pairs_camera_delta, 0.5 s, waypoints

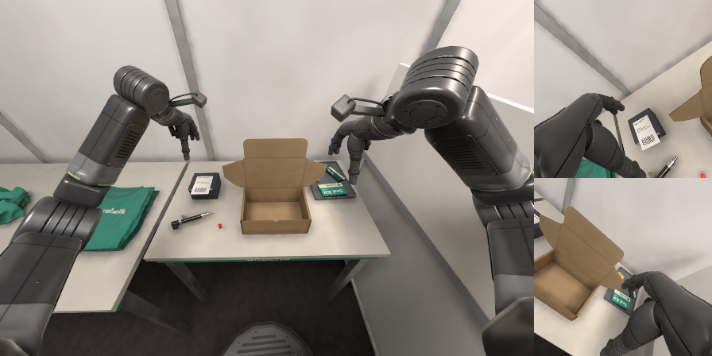R 184 -36 432, 0 74 68, -9 -67 73, 96, tips 15 -11 123, 24 102 125, 6 105 125, -10 40 66, -21 39 60. L -242 -103 566, 0 74 68, 9 67 -73, 96, tips 15 11 123, 24 -102 125, 6 -105 125, -10 -40 66, -21 -39 60. Base. Camera 645, 0 -73 -68

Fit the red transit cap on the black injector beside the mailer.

R: position x=-105 y=+43 z=+65 rotation rx=-0.6 ry=-8.2 rz=-7.3 grip=-41 thumb thumb_x=+0 thumb_y=+23 thumb_z=+1 index index_x=+0 index_y=-24 index_z=+0 middle middle_x=+0 middle_y=-24 middle_z=+0 ring ring_x=+0 ring_y=+0 ring_z=+0 little little_x=+0 little_y=+0 little_z=+0 | L: position x=-42 y=+96 z=+53 rotation rx=-0.1 ry=-5.7 rz=-5.2 grip=-42 thumb thumb_x=+0 thumb_y=-25 thumb_z=+1 index index_x=+0 index_y=+24 index_z=+0 middle middle_x=+0 middle_y=+24 middle_z=+0 ring ring_x=+0 ring_y=+0 ring_z=+0 little little_x=+0 little_y=+0 little_z=+0
